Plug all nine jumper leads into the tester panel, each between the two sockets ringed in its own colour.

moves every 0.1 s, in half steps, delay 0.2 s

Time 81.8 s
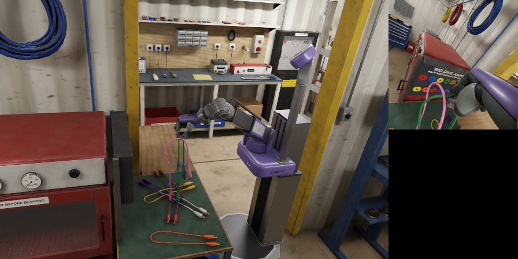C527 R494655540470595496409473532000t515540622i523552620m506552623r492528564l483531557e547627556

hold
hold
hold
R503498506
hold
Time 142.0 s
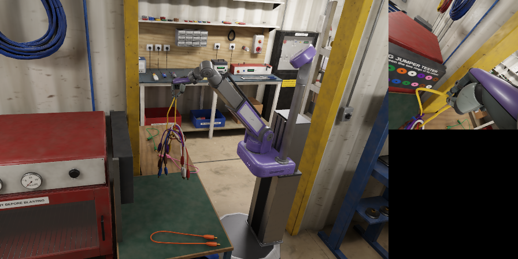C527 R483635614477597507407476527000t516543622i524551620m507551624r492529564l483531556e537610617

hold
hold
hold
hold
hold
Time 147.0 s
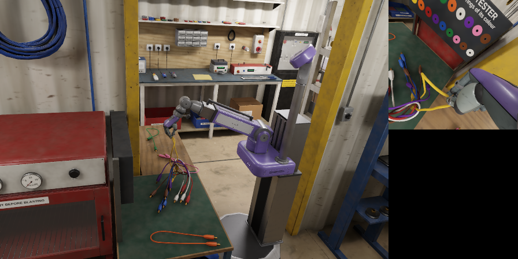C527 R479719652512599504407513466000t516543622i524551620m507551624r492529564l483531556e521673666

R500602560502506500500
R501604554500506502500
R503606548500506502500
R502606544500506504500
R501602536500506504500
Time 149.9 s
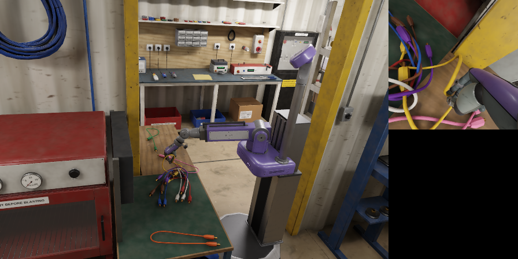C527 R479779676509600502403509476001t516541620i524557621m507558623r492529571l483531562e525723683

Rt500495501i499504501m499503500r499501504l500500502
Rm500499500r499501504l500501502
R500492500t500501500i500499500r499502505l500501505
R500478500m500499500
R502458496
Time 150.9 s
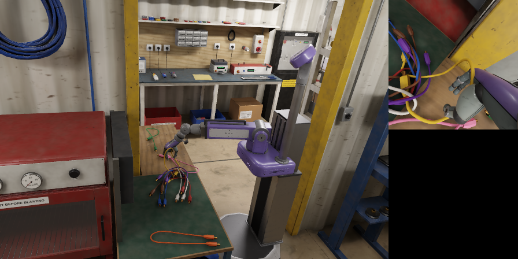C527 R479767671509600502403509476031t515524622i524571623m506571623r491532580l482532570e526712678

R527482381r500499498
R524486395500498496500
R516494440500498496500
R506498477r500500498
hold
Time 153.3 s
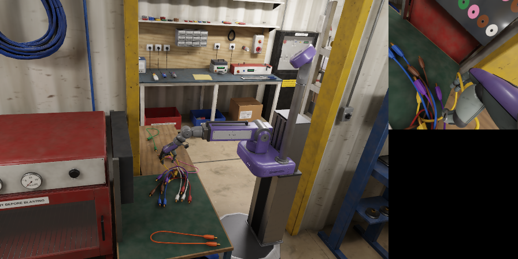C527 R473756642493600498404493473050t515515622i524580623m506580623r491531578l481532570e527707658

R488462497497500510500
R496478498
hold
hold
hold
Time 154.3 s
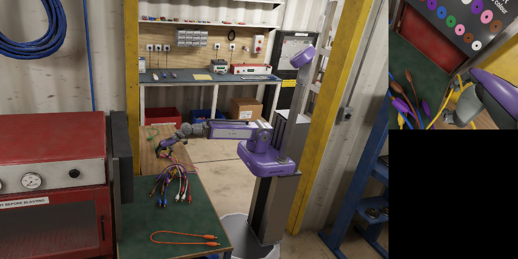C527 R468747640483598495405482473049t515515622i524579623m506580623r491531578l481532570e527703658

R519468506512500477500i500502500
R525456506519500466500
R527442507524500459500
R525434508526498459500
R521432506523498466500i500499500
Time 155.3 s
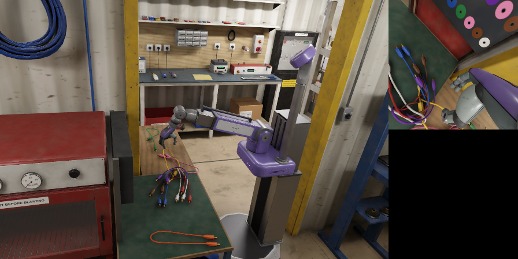C527 R478725643524595521408529474050t515515622i524580623m506580623r491531578l481532570e513675649

hold
hold
hold
hold
hold
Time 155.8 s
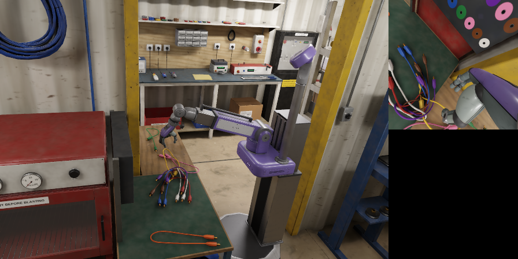C527 R478724643526594521408531474050t515515622i524580623m506580623r491531578l481532570e513675649

hold
B498500500
B488500500
B472500500
R508494503 B457500500
B449501500
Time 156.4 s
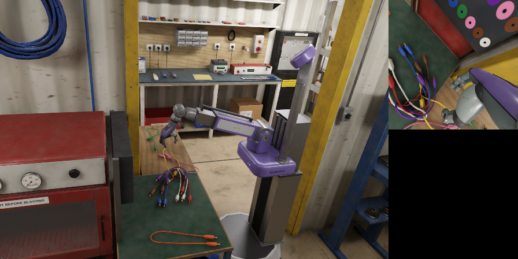C527 R481725644526594521409531474050t515515622i524580623m506580623r491531578l481532570e518675651

B452501500
B463500499
B480500500
hold
hold
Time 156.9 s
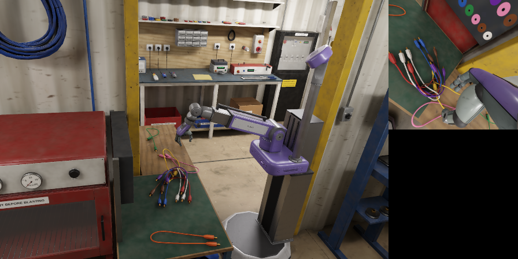C527 R503724650525594521408530474050t515515622i524580623m506580623r491531578l481532570e537675656

hold
hold
hold
hold
hold
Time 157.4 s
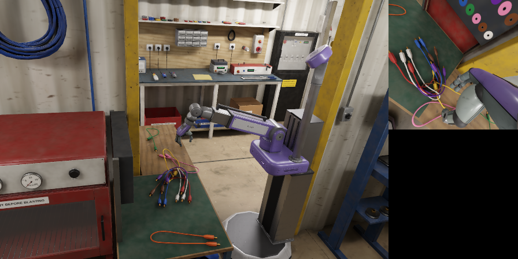C527 R502724650526594521408531474050t515515622i524580623m506580623r491531578l481532570e537675656

R502508500498502500500t500502500i500498500m500497500
R506520495496504502500t500505500i500494500m500494500
R509542489494508505500t500509500i500491500m500491500
R513562485493512507500t500510500m500495500
R516584478489516509500i500495500m500495500
R520600474487518511500t500498500i500497500m500496500
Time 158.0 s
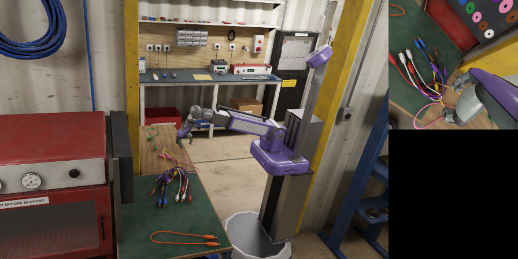C527 R503730648524595518407528477037t515521622i524573623m506573623r491531578l481532570e540682655

R522608474485518513500t501510497i499490499m500489498r500500497l501500498
R520608476485516513500t500501500i500498500m500498500r500501500l501500500
R516596480489512511500t501507499i500497500m500497499r500500499
R511578487493510509500t500498502i501503501m500504501r500500501
R506552495t500498501
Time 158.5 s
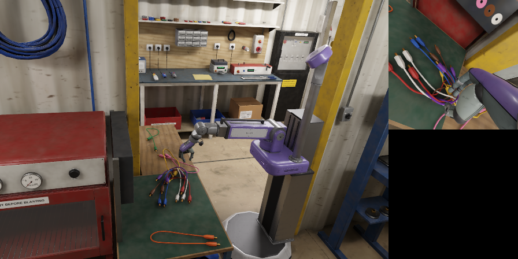C527 R507757641517599504402517488022t515529621i523566623m506565622r491531577l482532569e550705653

R502534500i500502500
R500516502t500499500
hold
hold
hold
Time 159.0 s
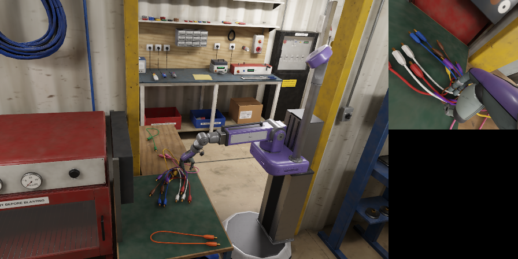C527 R508767639514599501401514491026t515527622i524568623m506568623r491531578l482532570e552713653

R502506502
R502518502
R500528502
R500532502
R500532502
R500530500
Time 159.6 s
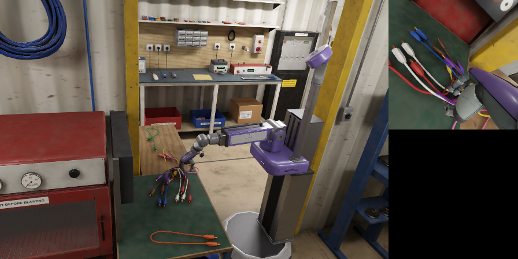C527 R508772640514599501401514491026t515527622i523568623m506568623r491531578l482532570e552717653

R500522500
R500514502
R502506502
hold
hold
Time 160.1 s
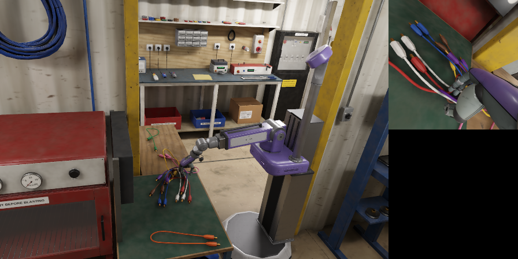C527 R508778640514599501401514491026t515527622i523568623m506568623r491531578l482532570e552721653

R500498502t500502500i500498500m500498500
Rt500505500i500494500m500495500
Rt500505500m500495500
Rt500505500i500494499m500495500
Rt500504500i500495499m500495500
Rt500504500i500496499m500495500
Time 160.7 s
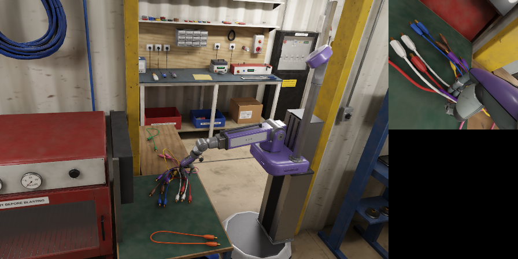C527 R508778639514599501401514491017t515531622i524563623m506564623r491531578l482532570e552721653

Rt500504500i500499500m500494500
Rt500504500m500494500
Rt500504500m500494500
Rt500504500i500498500m500495500
Rt500504500i500496499
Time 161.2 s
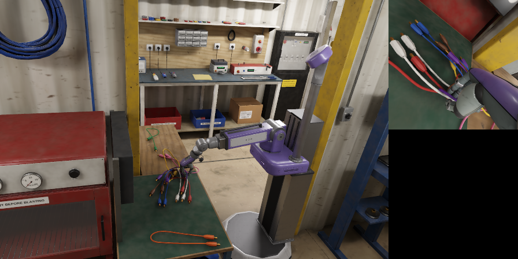C527 R508778639514599501401514491006t515537622i524560622m506556623r491531578l482532570e552721653

Rt500505500i500496499m500496500
Ri500496499m500494499
Rt500506499
Rt500502499i500497499
Ri500496499m499496499
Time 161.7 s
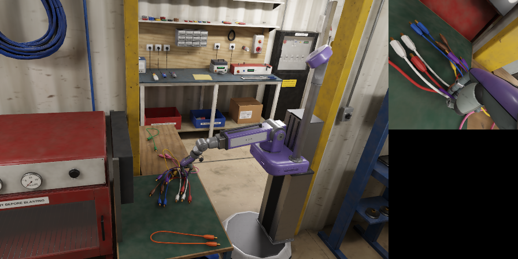C527 R508778639514599501401514491000t515540623i524556622m507552624r491531578l482532570e552721653

Ri500495499
hold
Ri499494498m500497498
Rt500507497i499497499m500494497
Rt501515494i498493498m499490495r500499496l501500498
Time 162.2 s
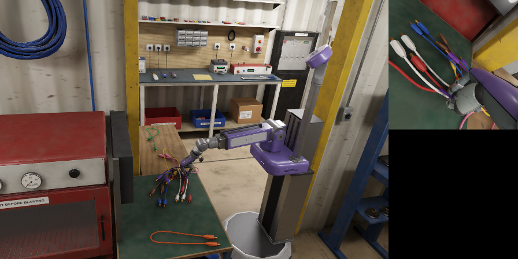C527 R508778639514599501401514491000t515538623i525554621m506551625r491531578l482532570e552721653

Rt502523490i497490496m498487493l502499496
Rt503524489i496489496m497487493r500499496
Rr500499496l502500496
Rr500499496l501499496
Rr500499496l501499496
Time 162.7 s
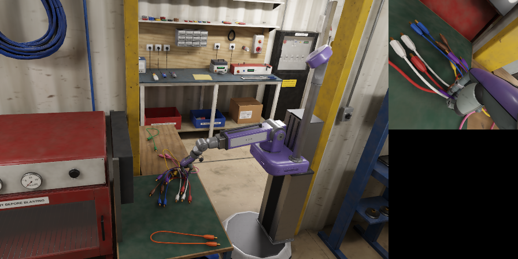C527 R508778639514599501401514491000t515540622i524552620m507549624r491530575l483531566e552721653

Rr500499496l501499496
Rr500499496l501500496
Rr500499496
Rr500499496
R500492500r500500496l500501498
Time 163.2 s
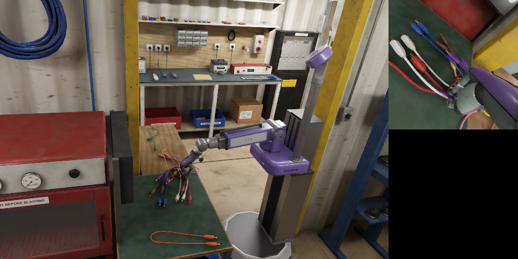C527 R508778639514599501401514491000t515540622i522551620m508549624r492529569l484530559e552721653

R500480500r500500496
R500458496
R499432492r500500497
R495410488500500502500
R491396485498500504500
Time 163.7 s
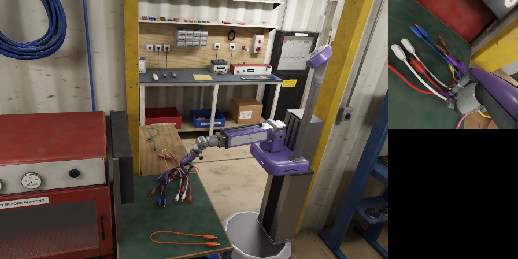C527 R508770638514599501401514491000t515540622i522551620m508549624r492528565l483531557e552715652

R484390481499502506500r500501498
R482392480499502506500
R480390478499500506500
R478390478499500506500r500500498
R476390476499500508500
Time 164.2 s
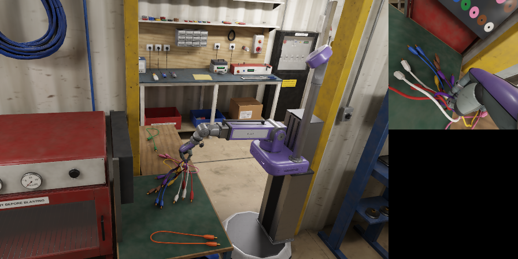C527 R503744633509600501401509492000t515540622i522552620m508549624r492529565l483531557e550694648

R474390476499500508500
R474394476499500508500
R474394476499500510500
R474390476499500510500
R474390478499500510500
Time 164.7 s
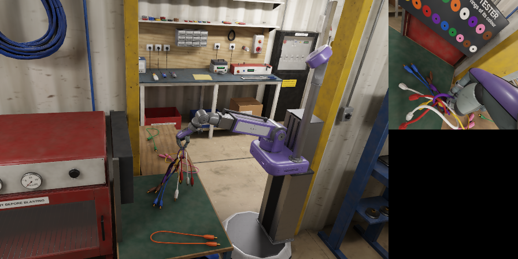C527 R496717627502600500400502492000t515540622i522552620m508549624r492529564l483531557e545674642

R474392480499500510500
R474392482499500510500
R476390484499500510500
R478390484497500510500
R481388486497500510500
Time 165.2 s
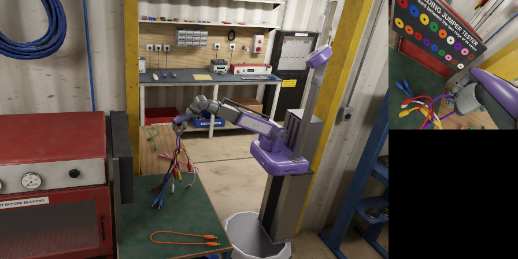C527 R489690621494600500401494492000t515540622i522552620m508549624r492529564l483531557e541652636

R483388490499500510500
R485390493499500510500
R490396497499500510500
R494414499499500508500
R498440500
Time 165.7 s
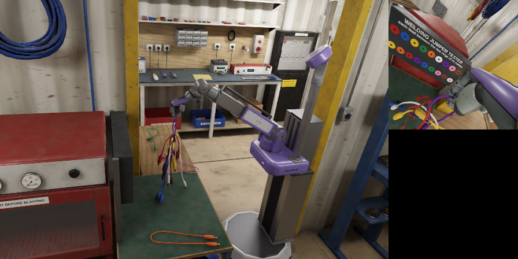C527 R484663618485599499401485492000t515540622i522552620m508549624r492529564l483531557e538631633

R500464502498500502500
hold
hold
hold
hold
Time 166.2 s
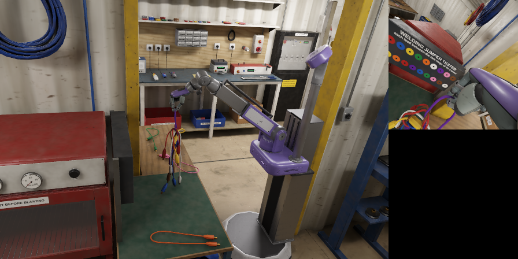C527 R483655617483599499402483492000t515540622i522552620m508549624r492529564l483531557e538625633

hold
R504494504
hold
hold
hold
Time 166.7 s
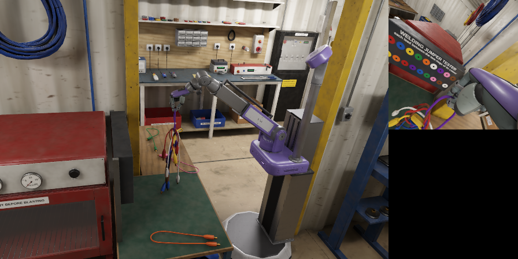C527 R483655617483599499402483492000t515540622i522552620m508549624r492529564l483531557e538625633

hold
hold
hold
hold
hold
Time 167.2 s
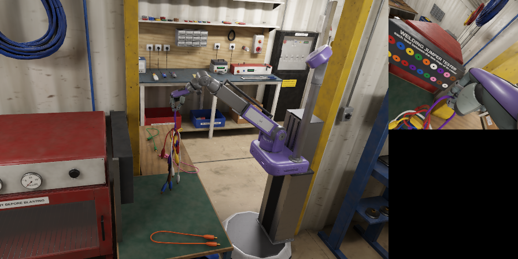C527 R483655617483599499402483492000t515540622i522552620m508549624r492529564l483531557e538625633

hold
hold
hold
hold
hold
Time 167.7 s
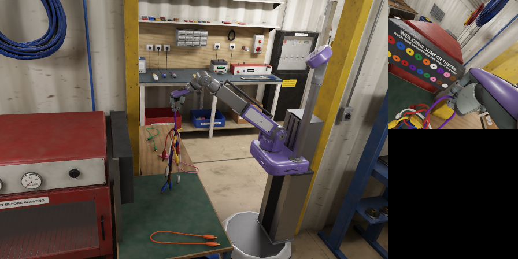C527 R483655617483599499402483492000t515540622i522552620m508549624r492529564l483531557e538625633

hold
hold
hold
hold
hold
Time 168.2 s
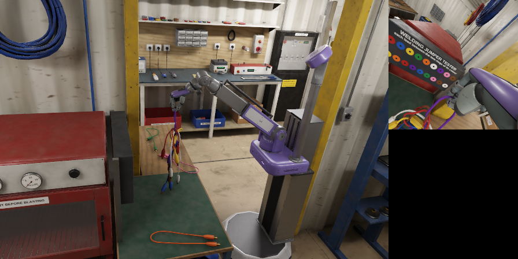C527 R483655617483599499402483492000t515540622i522552620m508549624r492529564l483531557e538625633

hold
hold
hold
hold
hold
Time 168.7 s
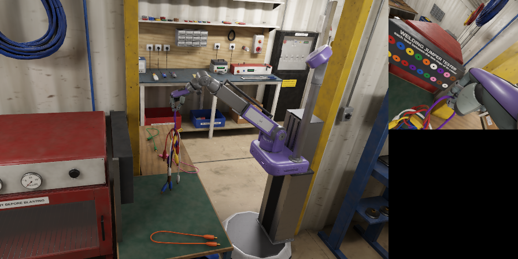C527 R483655617483599499402483492000t515540622i522552620m508549624r492529564l483531557e538625633

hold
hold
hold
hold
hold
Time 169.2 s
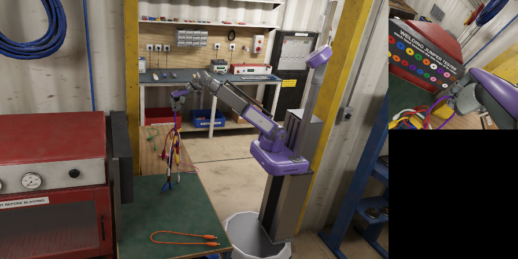C527 R483655617483599498402483492000t515540622i522552620m508549624r492529564l483531557e538625633

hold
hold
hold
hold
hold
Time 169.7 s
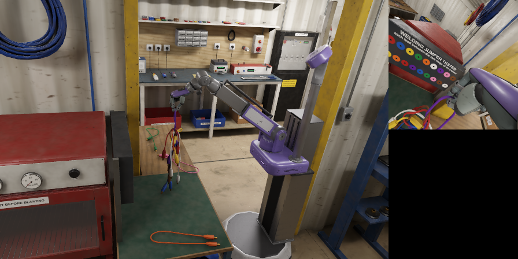C527 R483655617483599498402483492000t515540622i522552620m508549624r492529564l483531557e538625633

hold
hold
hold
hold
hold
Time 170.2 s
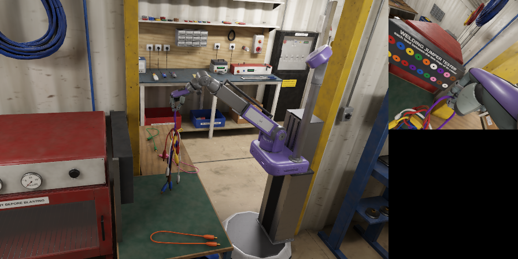C527 R483655617483599498402483492000t515540622i522552620m508549624r492529564l483531557e538625633

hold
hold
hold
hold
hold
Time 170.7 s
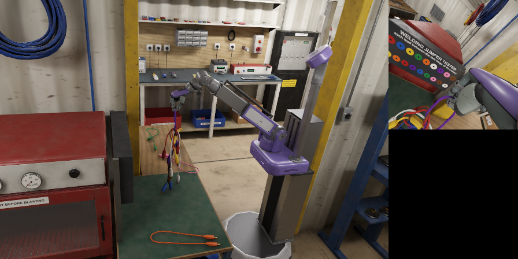C527 R483655617483599498402483492000t515540622i522552620m508549624r492529564l483531557e538625633

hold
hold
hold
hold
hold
